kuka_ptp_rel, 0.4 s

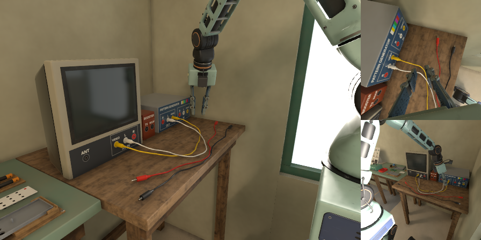R joints -6 29 -32 105 8 32 27, 541 -240 102, 23 -29 -93, -80 -60 -1, 27. Torso joints 239. Camera 106 510 318, 55 -78 -29, -82 -57 0

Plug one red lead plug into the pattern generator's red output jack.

PTP_REL {A1 7.24, A2 8.00, A3 -3.67, A4 -9.18, A5 4.04, A6 5.04, A7 7.29}
